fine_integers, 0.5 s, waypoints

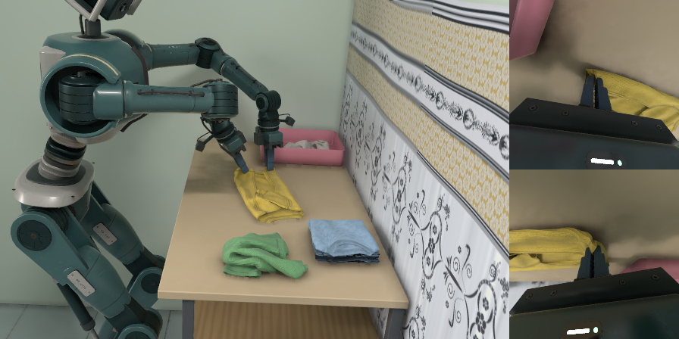R 430 167 34, 47 11 -88, -33 94 -6, 4. L 513 203 30, 8 -4 -100, 33 -94 7, 4. Base. Camera 336 -1390 646, 8 93 -37, 100 -6 6
43033,16723,3357,-4685,25954,325,376,51287,20321,3044,30415,5145,1113,433,0,0,0

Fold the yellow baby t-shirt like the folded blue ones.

43341,14066,7318,-4362,25998,1045,581,51741,17576,7242,31073,4985,1183,643,-7,-20,0
